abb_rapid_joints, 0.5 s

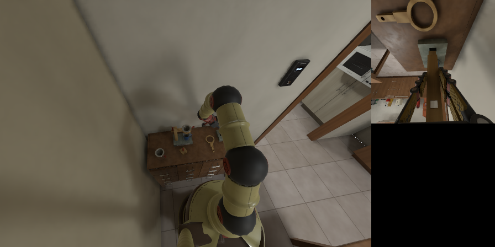R joints 0 30 40 82 -65 49 141, 609 -193 152, 1 -69 -72, 100 4 -2, 33. Torso joints 398. Camera 55 185 1020, 58 -7 -81, -11 -99 0
MoveAbsJ [0.4,30.0,39.6,82.4,-65.0,49.4,140.9], vmax, fine, tool0;
g_MoveTo 33.0;
Set_torso [397.7];

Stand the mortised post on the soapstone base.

MoveAbsJ [0.4,30.1,39.7,82.2,-65.3,49.5,141.1], vmax, fine, tool0;
g_MoveTo 23.7;
